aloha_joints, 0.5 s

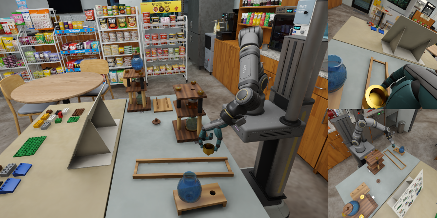R joints -34 24 27 105 -63 54 134, 402 343 162, 15 27 -95, 86 -51 -1, 23, tips 13 15 104, 13 63 105, 5 37 54. Torso joints 503. Base. Camera 602 885 615, -7 -89 -46, -99 11 -5
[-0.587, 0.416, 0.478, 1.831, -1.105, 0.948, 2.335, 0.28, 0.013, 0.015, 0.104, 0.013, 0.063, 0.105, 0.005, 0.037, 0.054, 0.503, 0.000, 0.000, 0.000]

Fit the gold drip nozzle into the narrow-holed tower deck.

[-0.337, -0.155, 0.390, 2.194, -0.670, 0.634, 1.656, 0.10, 0.014, 0.025, 0.102, 0.014, 0.052, 0.103, 0.005, 0.038, 0.052, 0.503, 0.000, 0.000, 0.000]
